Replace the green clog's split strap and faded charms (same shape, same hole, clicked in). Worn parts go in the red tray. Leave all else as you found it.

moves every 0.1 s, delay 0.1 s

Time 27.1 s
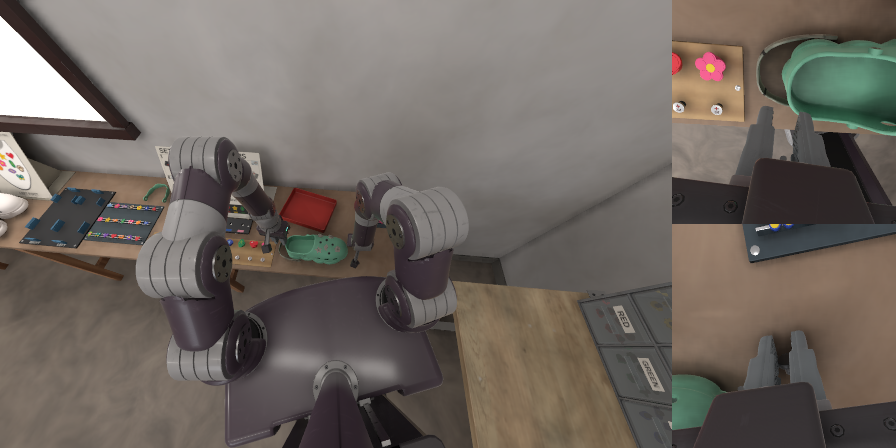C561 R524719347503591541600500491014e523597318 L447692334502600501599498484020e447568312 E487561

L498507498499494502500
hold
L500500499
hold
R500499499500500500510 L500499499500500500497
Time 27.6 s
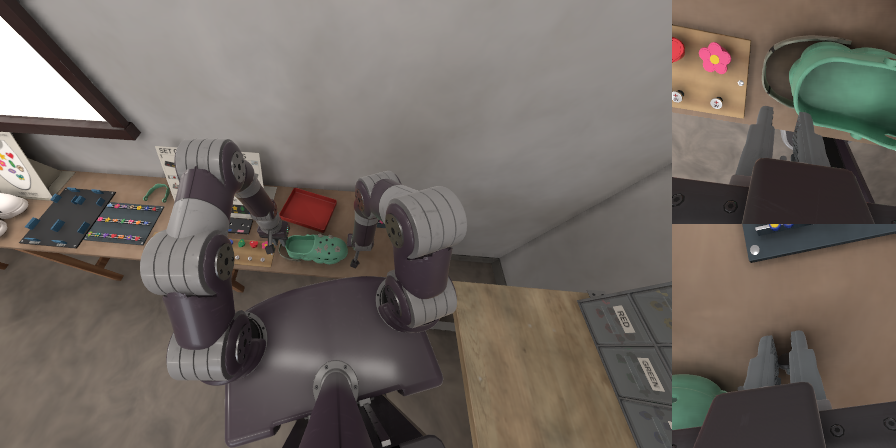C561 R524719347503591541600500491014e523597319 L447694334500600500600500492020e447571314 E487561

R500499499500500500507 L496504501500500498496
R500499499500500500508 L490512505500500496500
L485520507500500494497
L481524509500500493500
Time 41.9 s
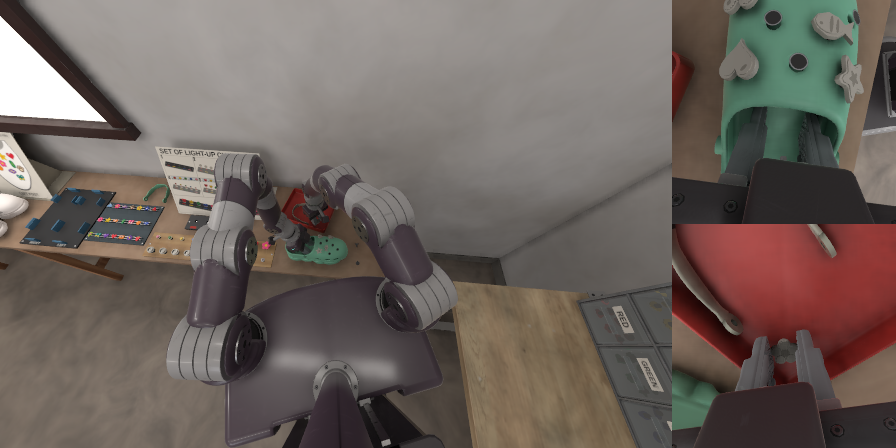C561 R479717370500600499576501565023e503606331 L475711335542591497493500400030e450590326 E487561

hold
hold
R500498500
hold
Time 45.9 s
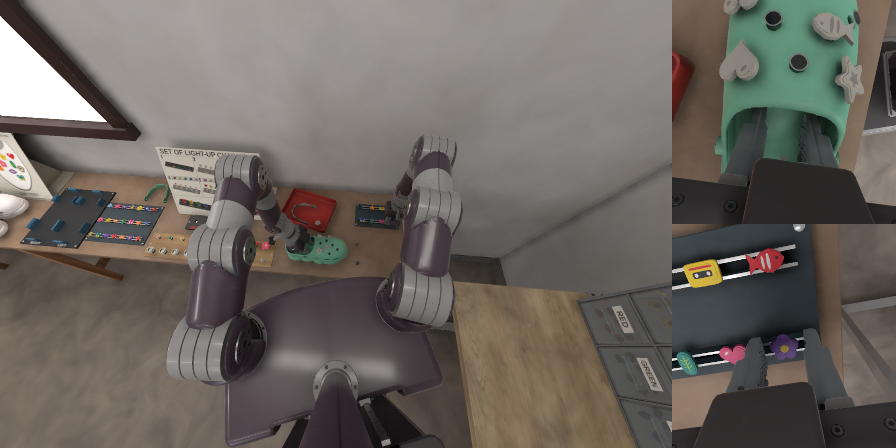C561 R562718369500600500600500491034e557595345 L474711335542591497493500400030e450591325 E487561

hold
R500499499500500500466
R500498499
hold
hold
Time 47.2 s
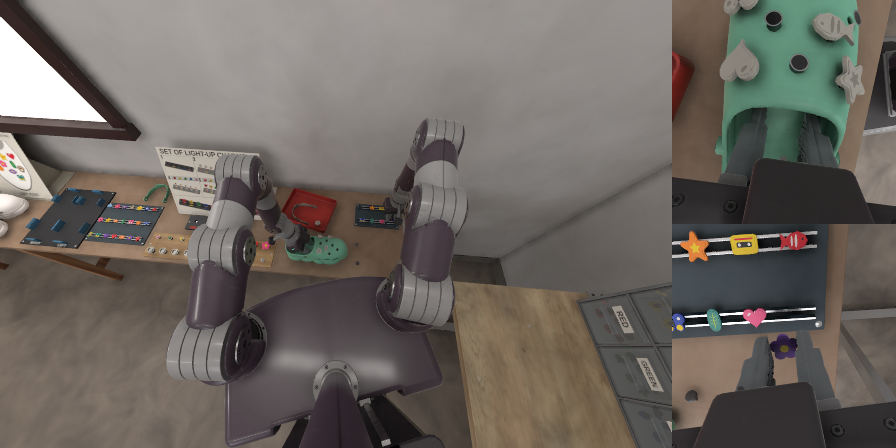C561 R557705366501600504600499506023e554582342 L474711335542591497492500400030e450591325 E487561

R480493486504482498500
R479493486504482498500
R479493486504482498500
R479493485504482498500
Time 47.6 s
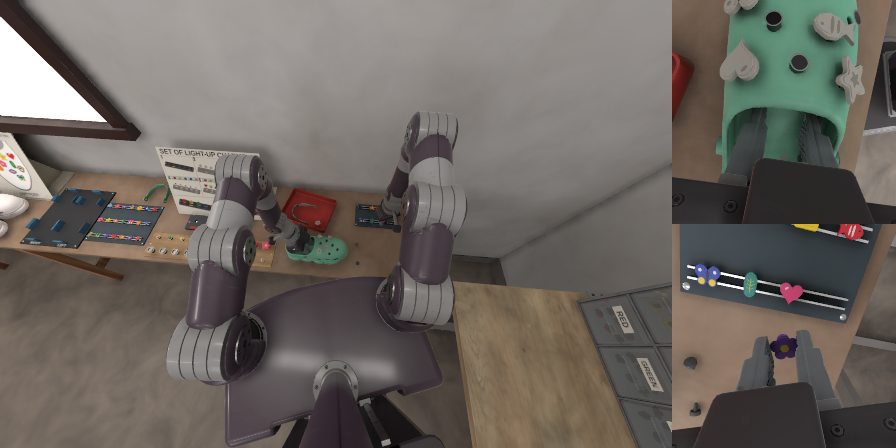C561 R550703361501599510595496530023e548577341 L474711335542591497492500400030e450591325 E487561

R479493485504482499500
R478494486504482499500
R478494485503482498500
R479493486504482498500
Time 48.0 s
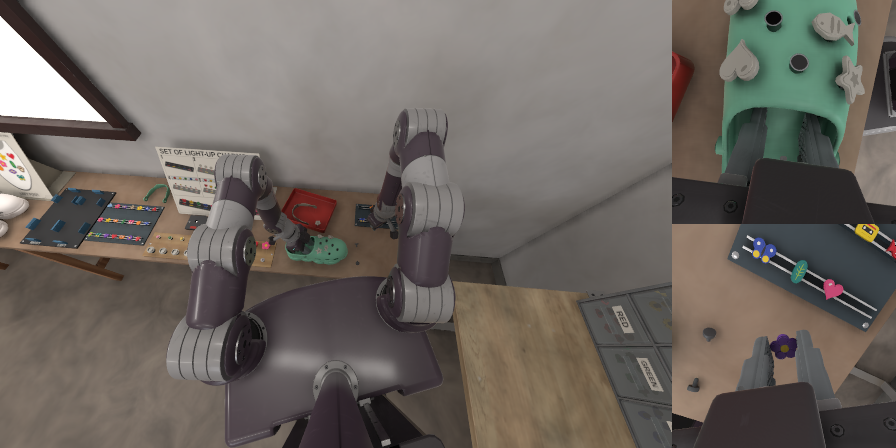C561 R540700354500598518581490557023e541574339 L474711335542591497492500400030e450591326 E487561

R479493486504483499500
R479494485504482501500
R479493486504482501500
R478493486503482502500
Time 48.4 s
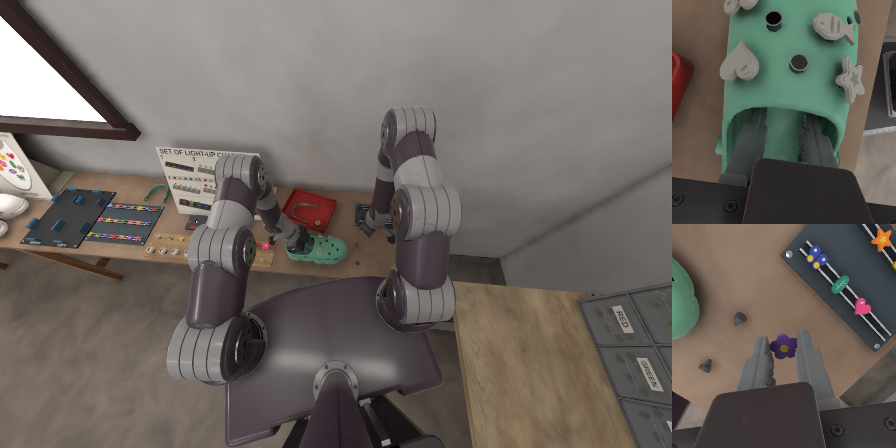C561 R531697348496597523563485576023e534572337 L475711335542591497492500400030e450591326 E487561

R478494486503482503500
R479494486503482504500
R479494486503482504500
R480494486503483505500
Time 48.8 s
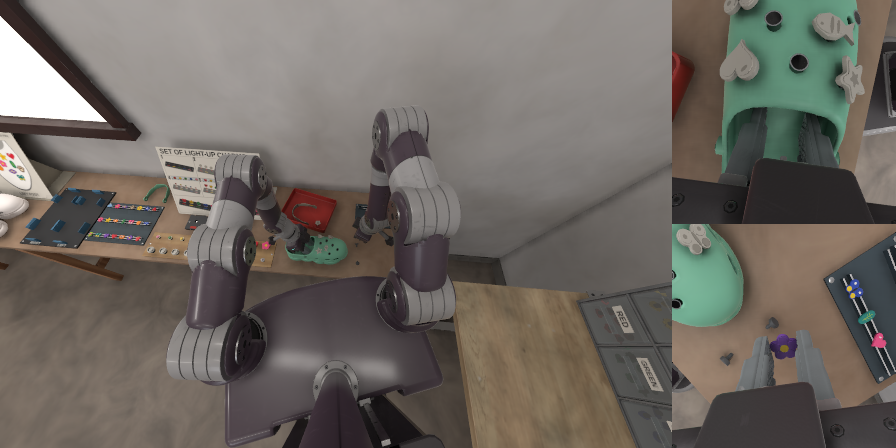C561 R523695343487596525544483588023e529570334 L475711335542591497493500400030e450591326 E487561

R480494486503482506500
R479495486503482507500
R478497485502483507500
R477502484502487505500
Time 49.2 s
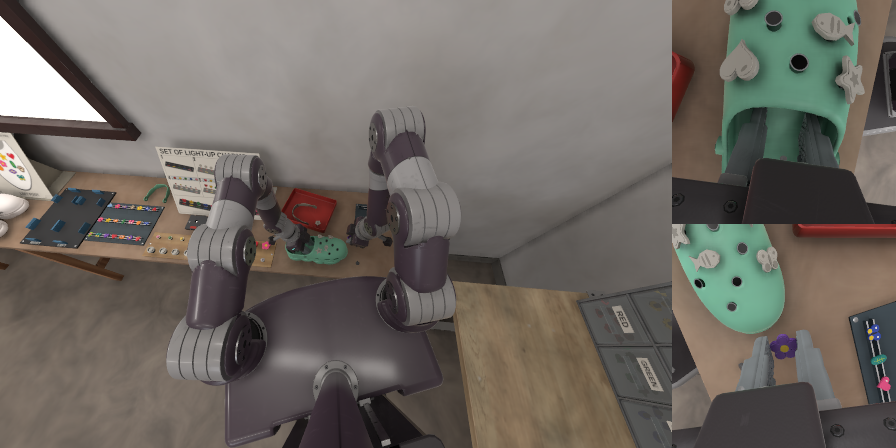C561 R513692337471593524517481597023e528570333 L475711335542591497493500400030e450591326 E487561

R477507483502491503500
R479511485501495501500
R484512487
R491507492
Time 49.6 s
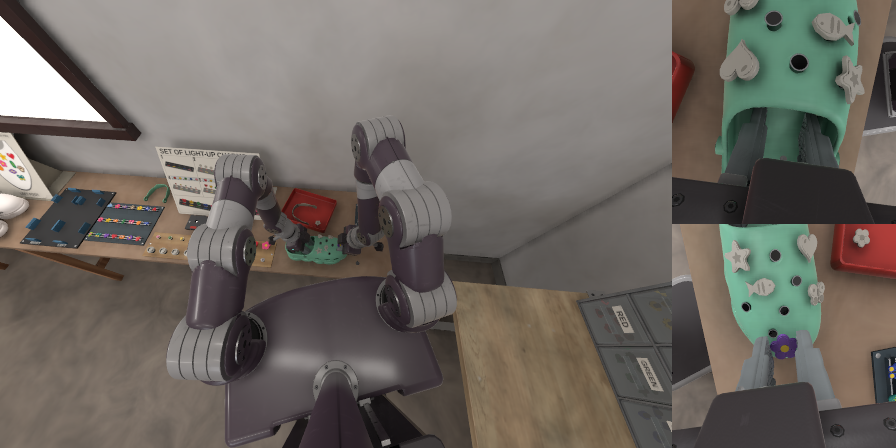C561 R504696331466591522507479598023e520575333 L475711335542591497493500400030e450591326 E487561

hold
hold
hold
R500506500
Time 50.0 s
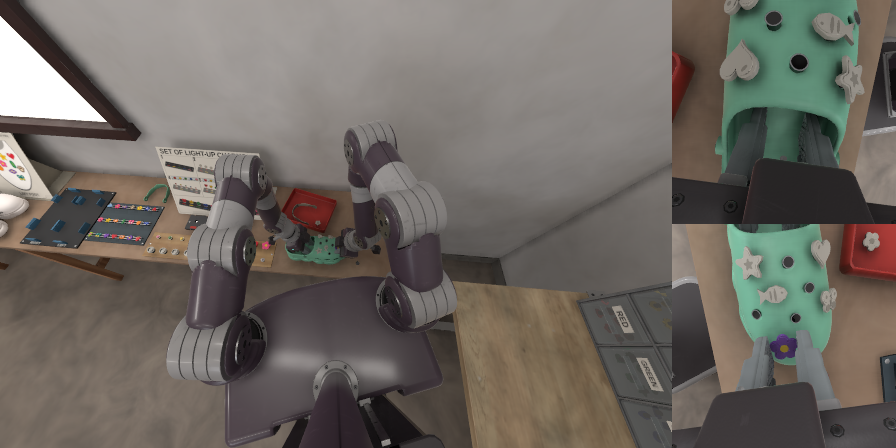C561 R502697329465591521507480598023e516577333 L475711335542591497493500400030e450591326 E487561

R500511500
R499511501
R498509501
R498505500
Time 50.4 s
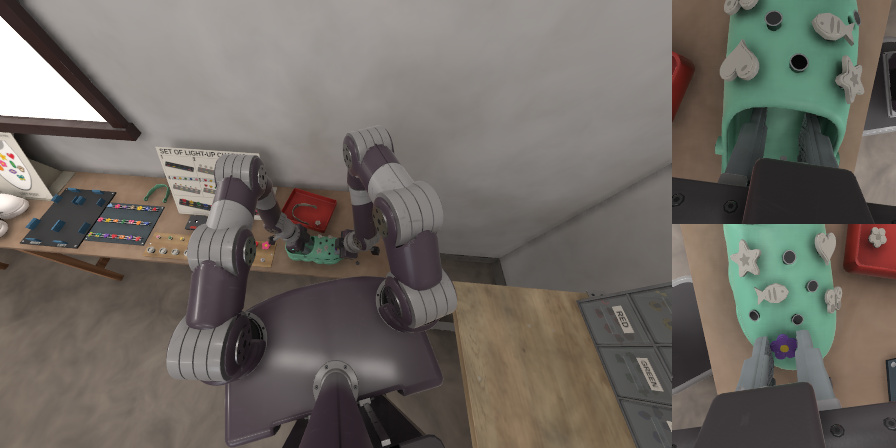C561 R502701330465591521507480598023e516581334 L475711335542591497493500400030e450591326 E487561

hold
hold
R497505500
R496508501
R496509501
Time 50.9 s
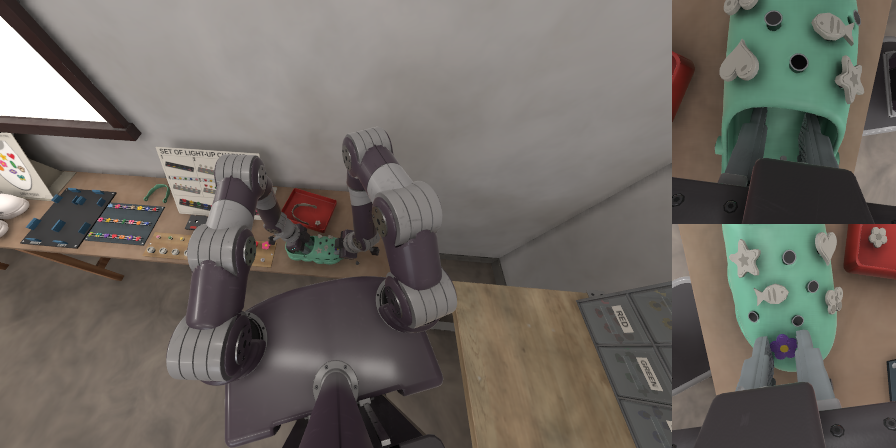C561 R502702330465591522507479598023e515582335 L474711335542591497493500400030e450591326 E487561

R497507501
R499501499
R501497498
R501495498
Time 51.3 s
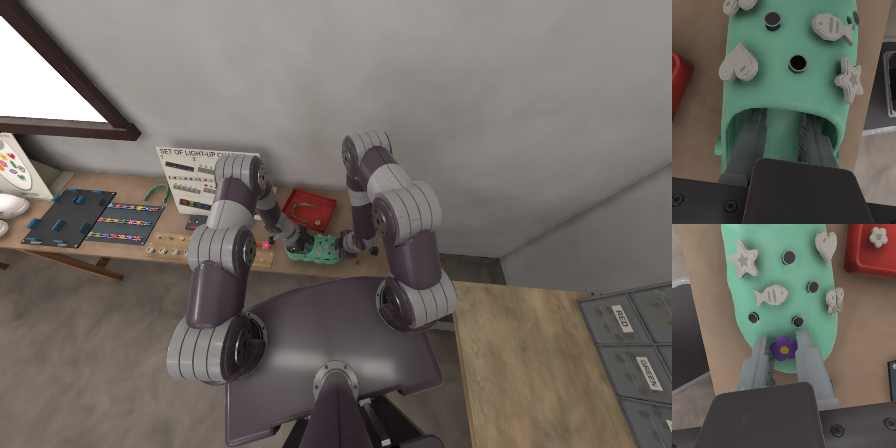C561 R501702331465591522507479598023e515583335 L474711335542591497493500400030e450591326 E487561

hold
hold
hold
hold
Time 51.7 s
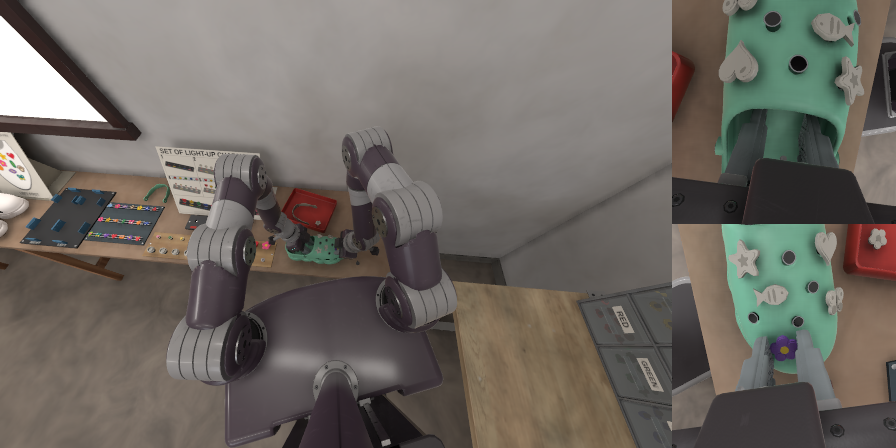C561 R502701330465591522507479598023e516582334 L475711335542591497492500400030e450591326 E487561

R501500498
R500501499500499500511
R500500499
R500499499500500500500
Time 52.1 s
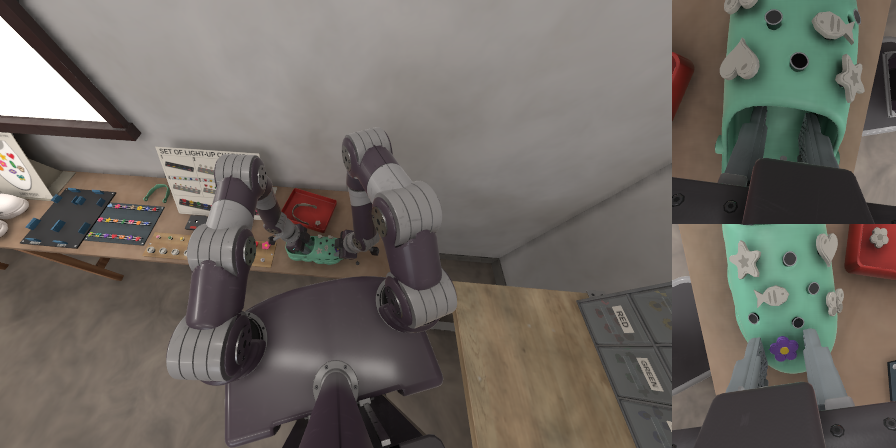C561 R502702330465591521507480598034e515583334 L475711335542591497492500400030e450591326 E487561

hold
hold
R501494500499500499500
R503488501498501496500
R503489504497503490500
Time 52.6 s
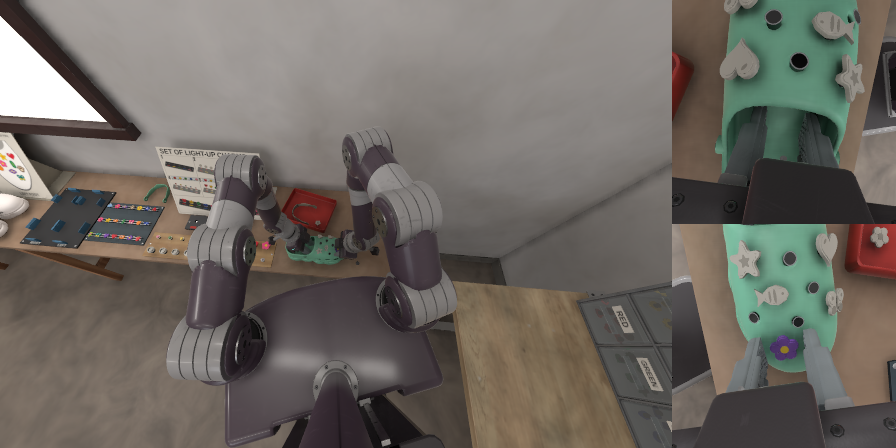C561 R502702330466591521507480598034e516581334 L475711335542591497492500400030e450591326 E487561

R500492508496504486500
R498492511494504484500
R498490512492503483500
R496488512488501486500
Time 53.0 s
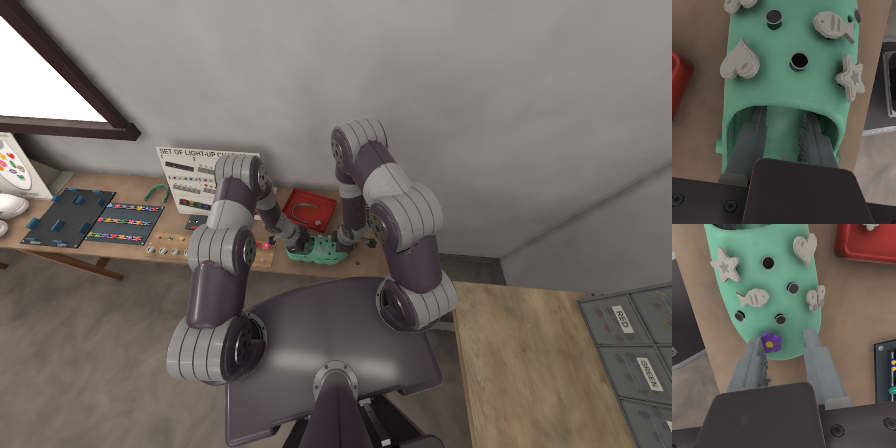C561 R503698333481597517508484598034e509572329 L475711335542591497492500400030e450591326 E487561

R495487513484500489500
R495487514483499491500
R494488512482499494500e500502512 Le500501499
R495490509482500500500
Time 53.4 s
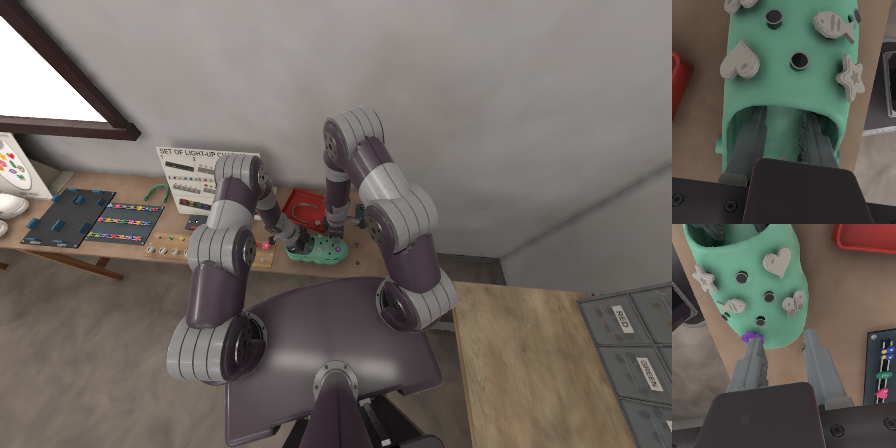C561 R501693339500600499507501600034e508567328 L475711335542591497493500400030e450591326 E487561

R495493506483501506500
R494495503485502511500
R494495502486503513500
R494496502486504514500 L500501499
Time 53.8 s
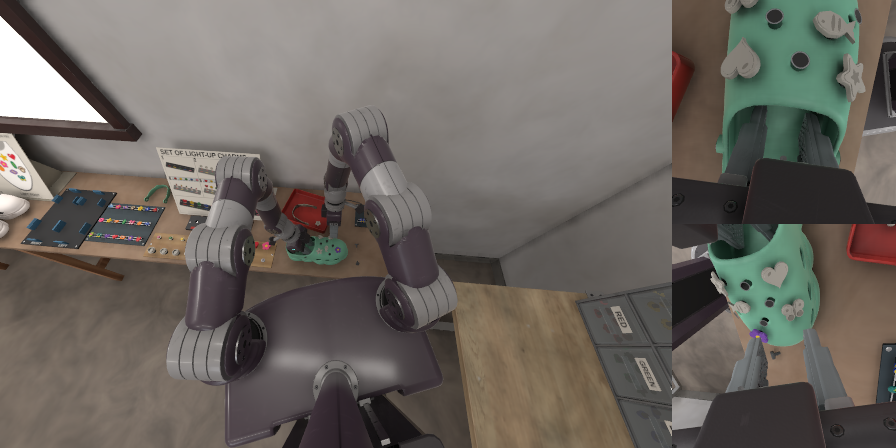C561 R498690342495595470507530595034e512571334 L475712335542591497493500400030e450592325 E487561

R495498502487505513500 L500502499
R496506502489504508500 L500503499
R497515502491502503500 L500504499
R499521501494501500500
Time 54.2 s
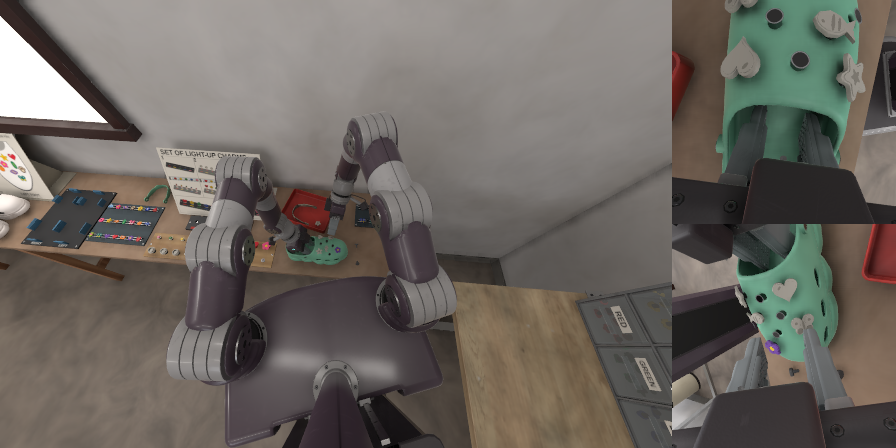C561 R496690344478586453505549587034e518579340 L474712335542591497493500400030e450592325 E487561

R500521500497500500500
R500513499499500500500
hold
R500500499
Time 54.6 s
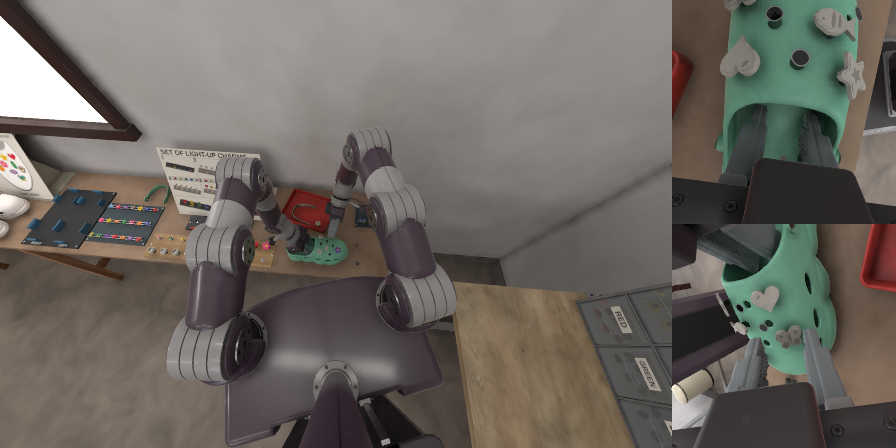C561 R495698344477582448506555584034e518589343 L474712335542591497493500400030e450592325 E487561

hold
R500500499
R500505498
R500510496500499500500
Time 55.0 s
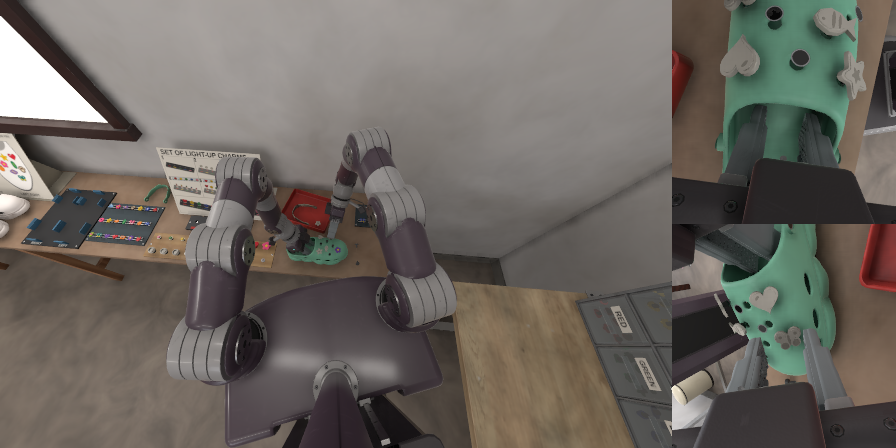C561 R495698344477582448506554584034e518589344 L474713335542591497493500400030e450592325 E487561

R499510495
R499507495
R499504496
hold
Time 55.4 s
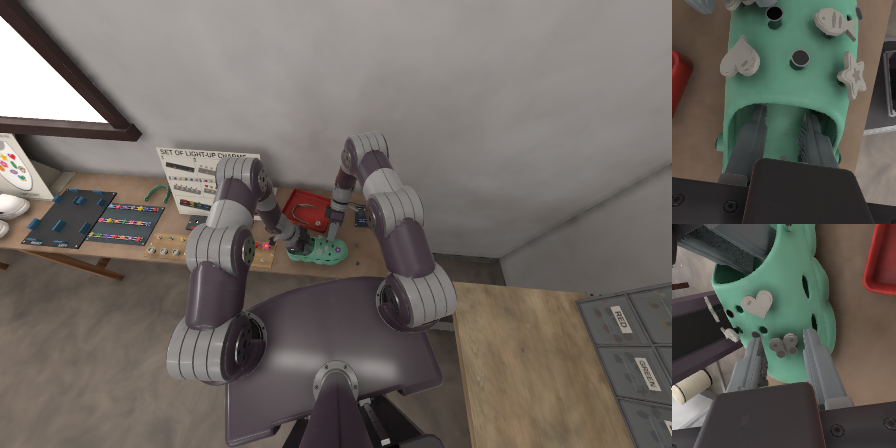C561 R495702343478582448505554584034e517592344 L474713335542591497493500400030e450592325 E487561

hold
R500499500500500500466
hold
hold
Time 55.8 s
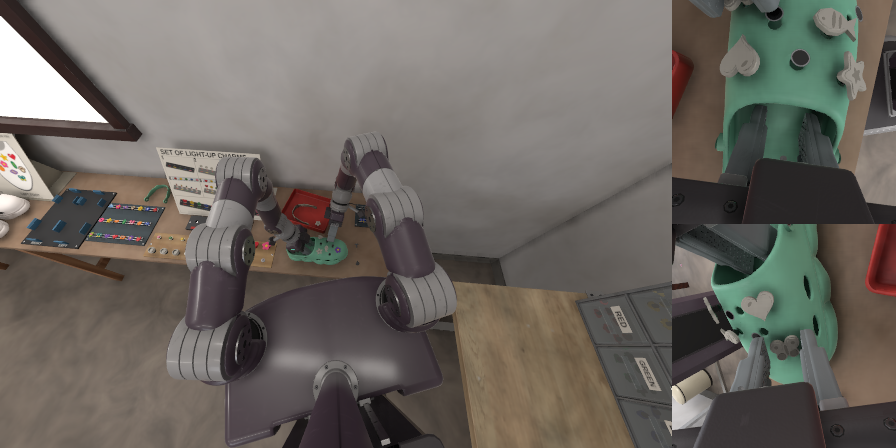C561 R495702342478582448505555584029e517592344 L474713335542591497493500400030e450592325 E487561

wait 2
R501496502
R502492504
R501487507501500500500
R499483508502500500500
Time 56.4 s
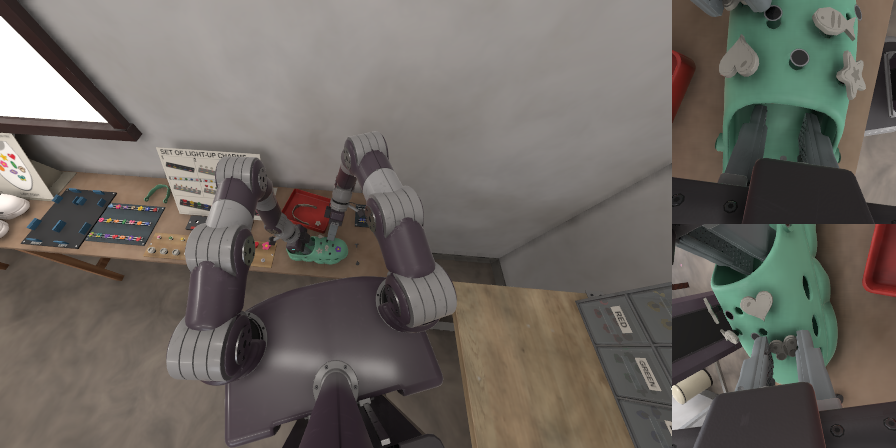C561 R495701343478582448505554584023e517592344 L474712335542591497493500400030e450592325 E487561

R495481512504503499500
R492482518506507497500 L501502498
R490491521507510495500 L501500498
R490502520508513493500 L501499498
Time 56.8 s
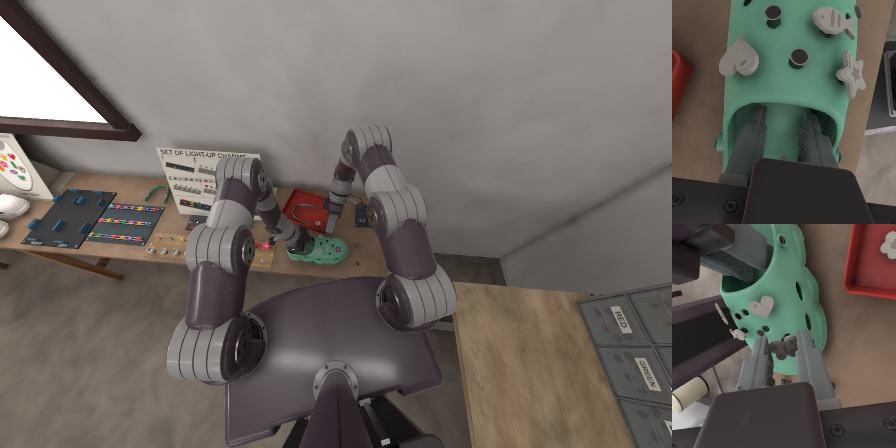C561 R493694349477586454511549586023e517585342 L474713335542591497493500400030e450592325 E487561

R491507519508514492500
R492508519508514492500
R492508519509514492500
R492507518509514492500
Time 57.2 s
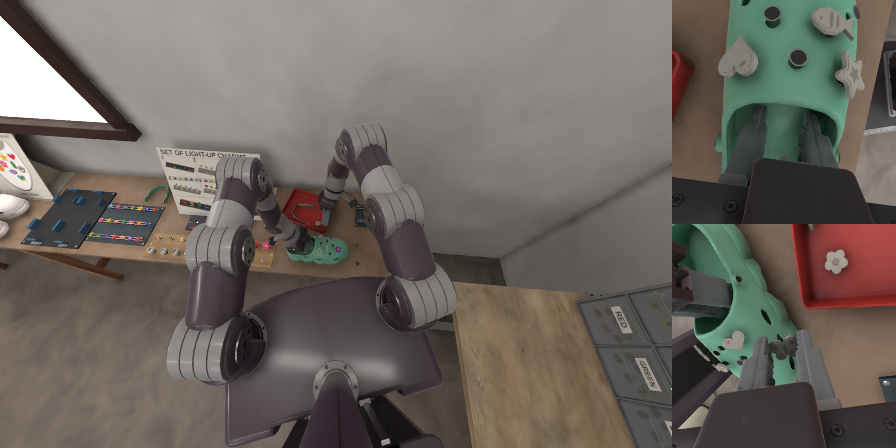C561 R489696358480593468533537587023e514584341 L475712335542591497493500400030e450592325 E487561

R491507518509514492500
R492507519509514492500
R492508519508514492500
R492509519508514492500
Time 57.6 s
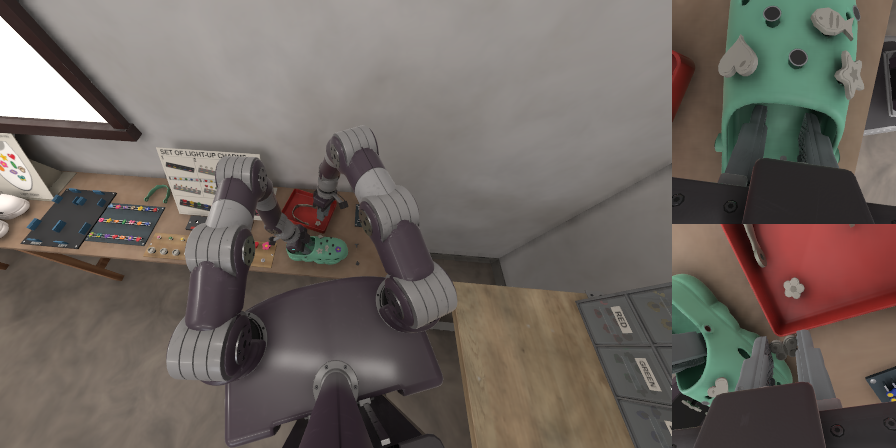C561 R486699365486597482552523582023e509586340 L475712335542591497493500400030e450592325 E487561

R493513517508513492500
R494518516508512492500
R496525511506509494500 L501500499
R497530506504505497500
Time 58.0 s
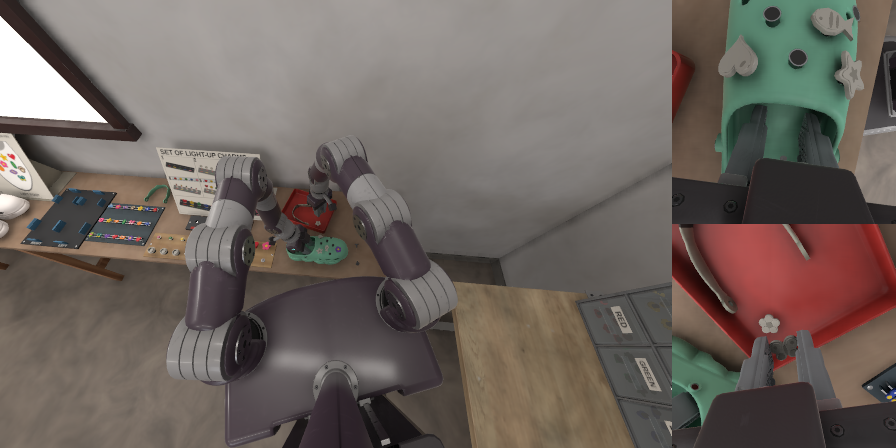C561 R483706375497600496571505570023e504593339 L475712335542591497493500400030e450592325 E487561

R499530502502502499500
R501524500
R501513499
R501504498
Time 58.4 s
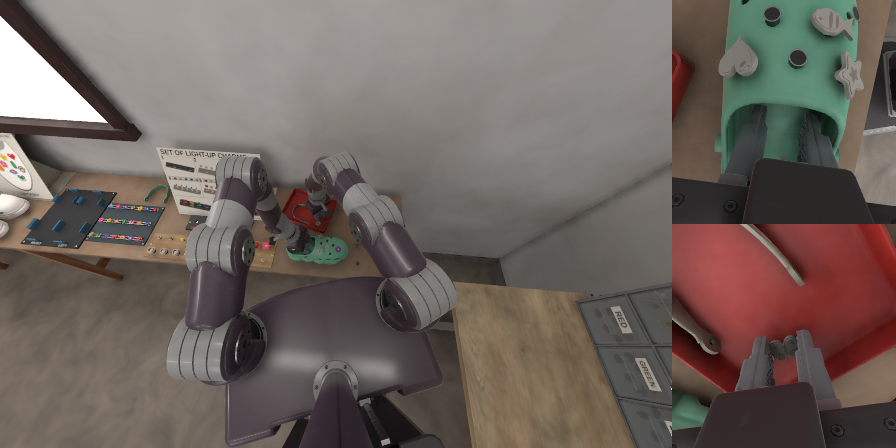C561 R482717376500600499575500566023e502605339 L475712335542591497493500400030e450592325 E487561

hold
R501499499
hold
hold
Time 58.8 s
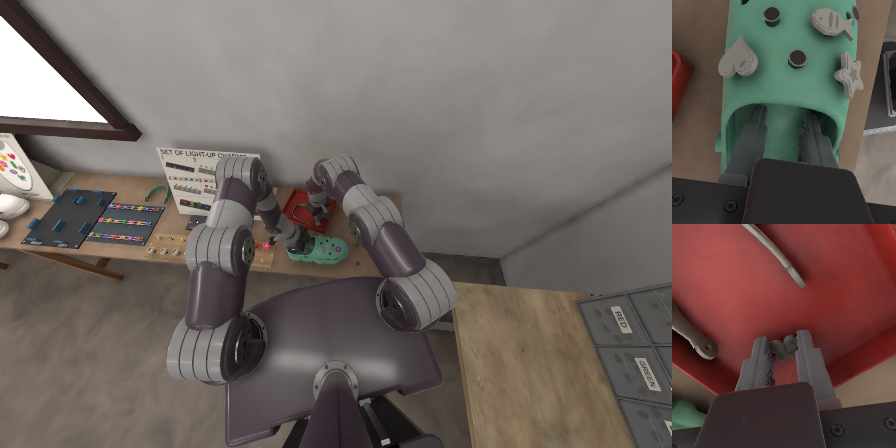C561 R482719376500600500575500566023e502606339 L475712335542591497493500400030e450592325 E487561

hold
R500499499500500500511
hold
hold
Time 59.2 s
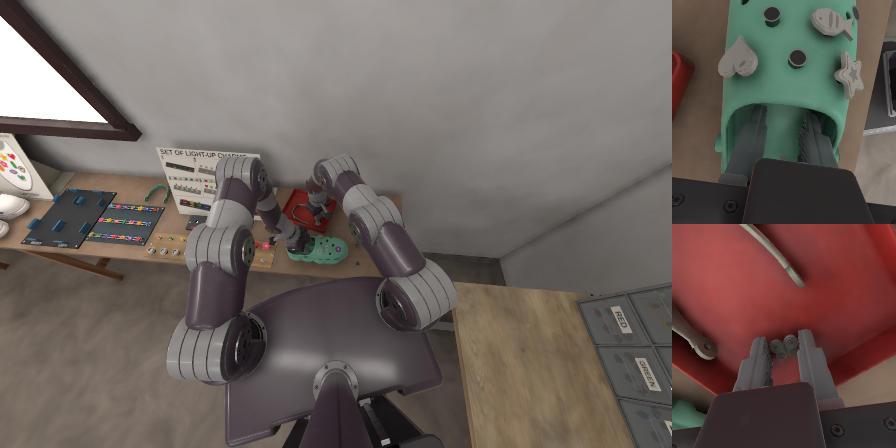C561 R482719376500600500575500566026e502606339 L475712335542591497493500400030e450592325 E487561

hold
R501494499
R501483499
R505474499500503500500
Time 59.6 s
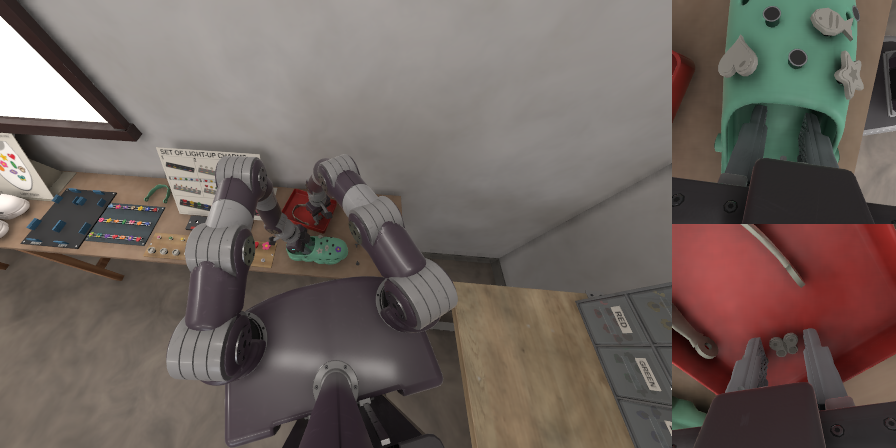C561 R482719376500600500575500566034e502605339 L475712335542591497493500400030e450592325 E487561

R515469498500508500500
R527474497500513500500
R535486496500516500500
R539496495499518500500
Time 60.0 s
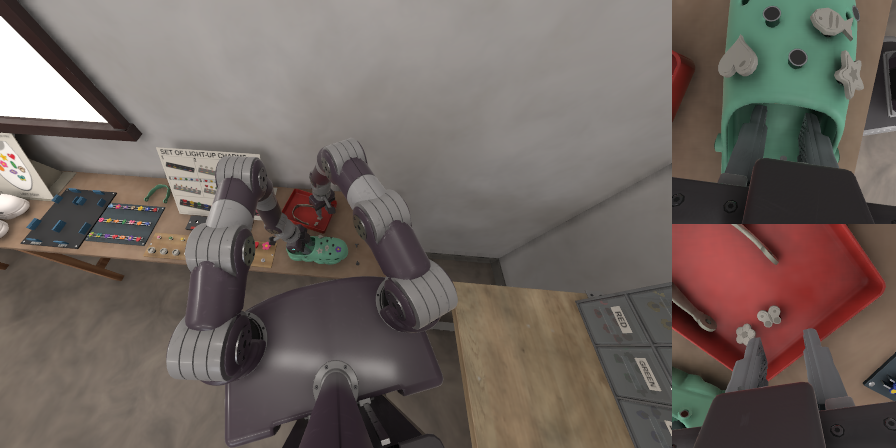C561 R488707376499600500582500558034e506593340 L475712335542591497492500400030e450592325 E487561

R540500495499519499500
R540499495500520499500
R540499495500520500500
R539499495500519500500
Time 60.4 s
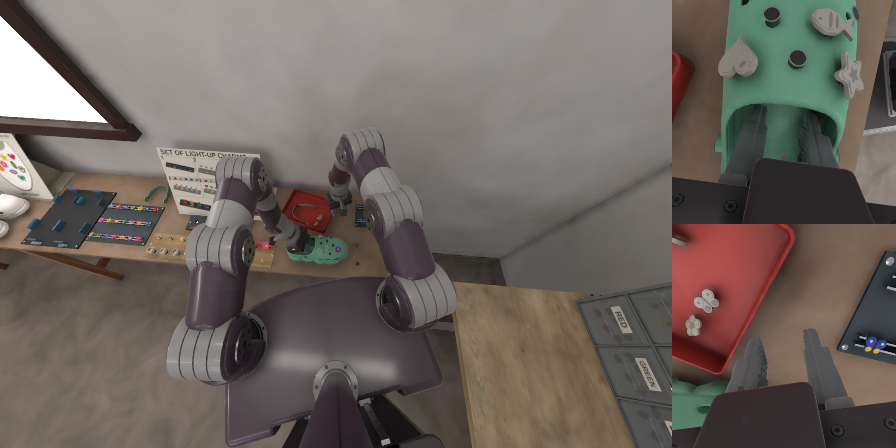C561 R503707374500600500593500536034e515588342 L475712335542591497492500400030e450592325 E487561

R539500495500519499500
R538501496500518499500
R536505495500517500500
R528511496500514500500
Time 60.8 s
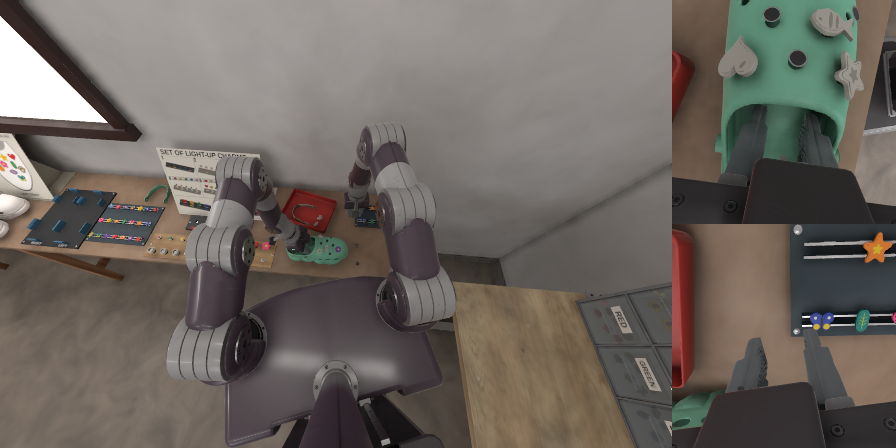C561 R522707372500600500600500504034e527586344 L475712335542591497492500400030e450592325 E487561

R514518497
R504517499500502499500
R500509499
hold
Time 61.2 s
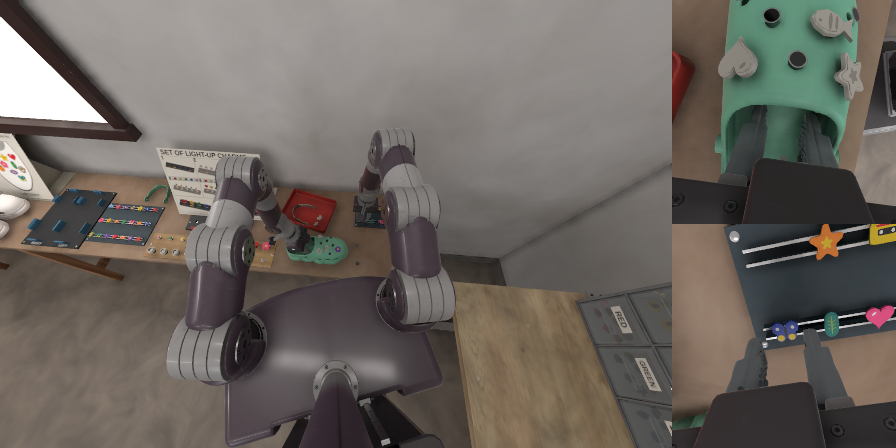C561 R529713372499600500600501491034e532591346 L474712335542591497492500400030e450592325 E487561

hold
R500505500
R501511501500499500500
R501512500
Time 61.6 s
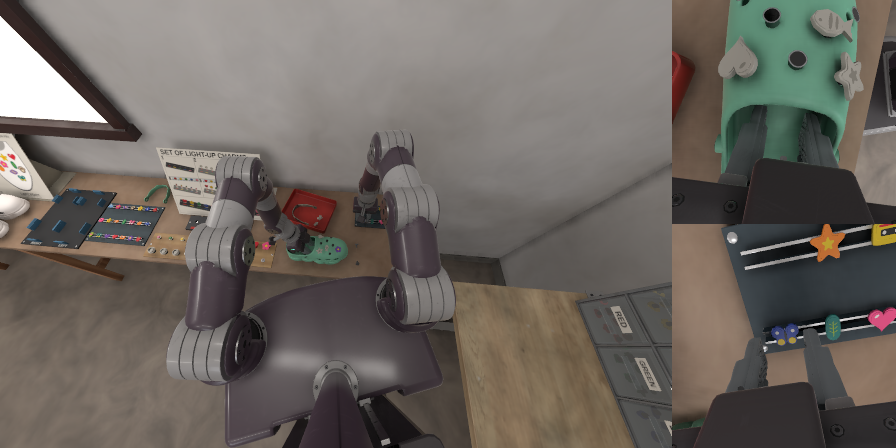C561 R529715372500600500600500491034e532593346 L475712335542591497492500400030e450592325 E487561

R500508499
R500504499
hold
hold
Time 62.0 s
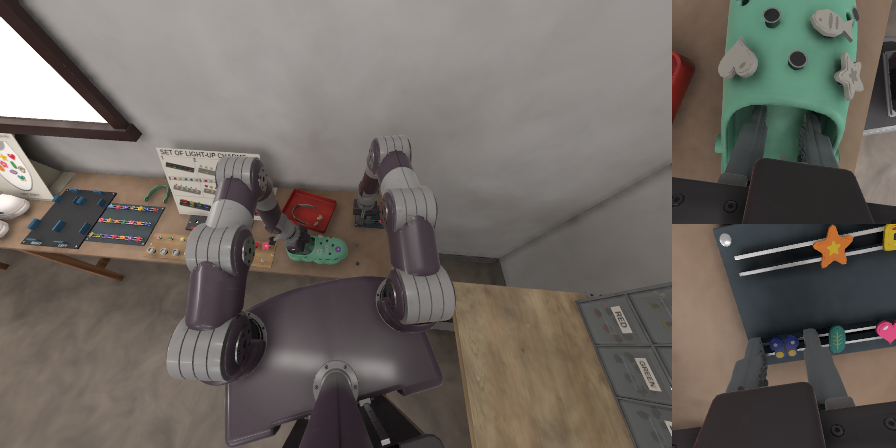C561 R530719372500600500600500492034e532596347 L475712335542591497492500400030e450592325 E487561

R500499500
R500498500500500500466
hold
hold
hold
